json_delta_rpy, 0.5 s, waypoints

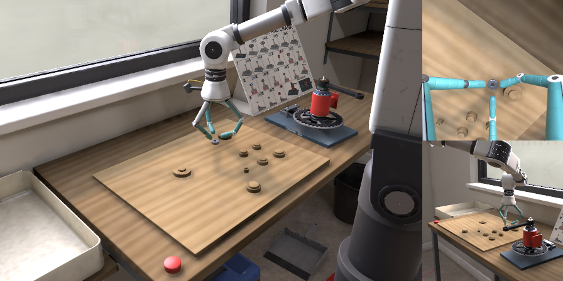R 512 -375 13, 0 0 -100, -18 -98 0, 31, tips 0 -22 168, 19 11 167, -19 11 167. Base. Camera 13 477 532, 46 -76 -46, -86 -52 0

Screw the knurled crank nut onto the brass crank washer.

{"arm": {"position": {"x": 1.5, "y": 0.1, "z": -21.0}, "rotation": {"roll": 0.0, "pitch": 0.0, "yaw": -1.0}, "thumb": {"thumb_x": 0.0, "thumb_y": -0.4, "thumb_z": 0.0}, "index": {"index_x": 0.1, "index_y": 0.0, "index_z": -0.1}, "middle": {"middle_x": 0.0, "middle_y": 0.1, "middle_z": -0.1}}}
